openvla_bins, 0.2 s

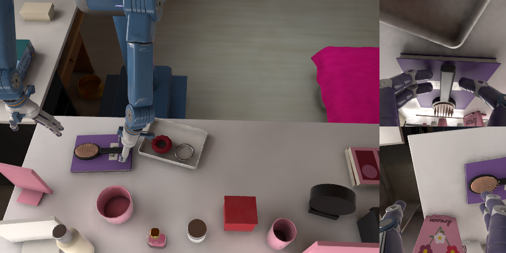R -501 7 1058, -1 56 83, 100 6 -3, 126, tips 0 -75 146, 12 74 147, -12 74 147. L -244 80 1166, -40 51 77, 2 84 -54, 39, tips 0 33 130, 12 -23 131, -12 -23 131. Camera 1034, -1 -55 -83

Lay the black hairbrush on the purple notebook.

128 128 128 128 128 128 255 128 128 128 128 128 128 128 128 128 128 127 127 128 128 128 78 128 122 128 128 130 129 128 129 128
